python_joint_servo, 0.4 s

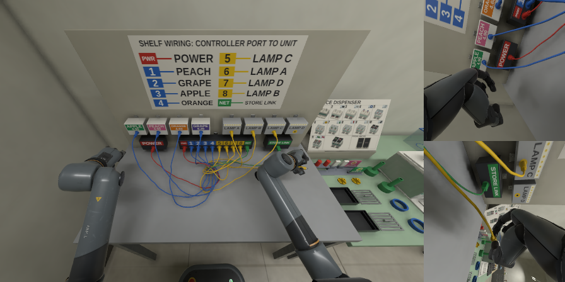R joints -1 18 -13 108 -45 -87 18, 484 -410 102, -19 -74 -64, 93 -35 13, 1, tips 16 33 107, 25 56 109, 6 45 63, -14 43 56. L joints -11 14 4 131 -3 -66 -21, 497 402 141, 29 52 -81, -95 25 -18, 16, tips 17 -24 108, 26 -68 109, 6 -44 75, -13 -40 66. Torso joints 703. Base. Camera 132 -2 621, 71 -2 -70, -3 -100 0
right.servo_j([-0.016, 0.313, -0.236, 1.882, -0.794, -1.524, 0.321])
right.gripper.move(0.001)
right.move_thumb(0.016, 0.033, 0.107)
right.move_index(0.025, 0.056, 0.109)
right.move_middle(0.006, 0.045, 0.063)
right.move_ring(-0.014, 0.043, 0.056)
left.servo_j([-0.193, 0.249, 0.072, 2.279, -0.050, -1.144, -0.369])
left.gripper.move(0.016)
left.move_thumb(0.017, -0.024, 0.108)
left.move_index(0.026, -0.068, 0.109)
left.move_middle(0.006, -0.044, 0.075)
left.move_ring(-0.013, -0.040, 0.066)
torso.move(0.703)
base.move(0.000, 0.000, 0.000)

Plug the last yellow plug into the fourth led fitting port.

right.servo_j([-0.012, 0.409, -0.174, 2.027, -0.443, -1.455, -0.095])
right.gripper.move(0.000)
right.move_thumb(0.021, 0.052, 0.098)
right.move_index(0.024, 0.037, 0.095)
right.move_ring(-0.013, 0.043, 0.056)
left.move_thumb(0.017, -0.023, 0.108)
left.move_middle(0.006, -0.044, 0.074)
left.move_ring(-0.013, -0.041, 0.066)
